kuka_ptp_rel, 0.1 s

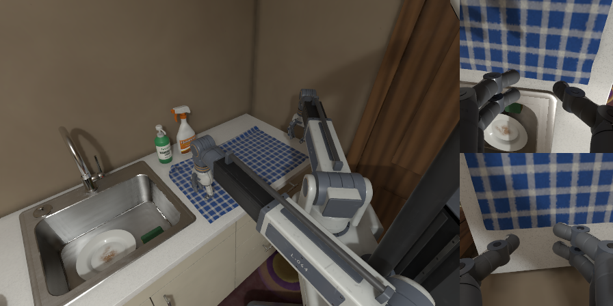R joints 91 97 115 1 -93 -45, 48 -719 999, 2 -7 -100, 70 -71 7, 36, tips 0 -27 145, 12 26 147, -12 26 146. L joints -47 97 179 0 -87 1, 480 -297 1003, 10 -12 -99, -69 71 -16, 36, tips 0 27 145, 12 -26 147, -12 -26 147. Torso joints 666. Camera 323 340 1675, 6 -80 -60, -100 -7 -1

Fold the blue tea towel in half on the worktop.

R: PTP_REL {A1 0.86, A2 -0.09, A3 -4.5, A4 0.10, A5 -0.50, A6 -0.40}
R: GRIP(36.5)
L: PTP_REL {A1 0.06, A2 -0.04, A3 -2.1, A4 -0.15, A5 -1.83, A6 0.20}
L: GRIP(36.2)
